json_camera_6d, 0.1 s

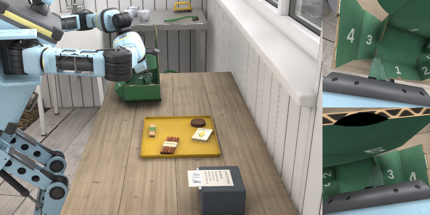R -49 -101 1717, 37 78 51, 7 53 -85, 0. L -148 -210 1931, 17 95 27, 7 26 -96, 0. Base. Camera 669, -3 -92 -40
{"right": {"position": [-0.049, -0.101, 1.717], "rotation": [0.928, -0.348, -0.134, 0.074, 0.525, -0.848], "gripper": 0.000}, "left": {"position": [-0.148, -0.210, 1.931], "rotation": [0.983, -0.184, 0.018, 0.067, 0.265, -0.962], "gripper": 0.000}, "base": [0.000, 0.000, 0.000]}

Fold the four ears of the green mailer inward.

{"right": {"position": [-0.048, -0.092, 1.721], "rotation": [0.932, -0.340, -0.129, 0.071, 0.518, -0.852], "gripper": 0.000}, "left": {"position": [-0.135, -0.199, 1.934], "rotation": [0.995, -0.089, 0.040, 0.063, 0.268, -0.961], "gripper": 0.000}, "base": [0.000, 0.000, 0.000]}
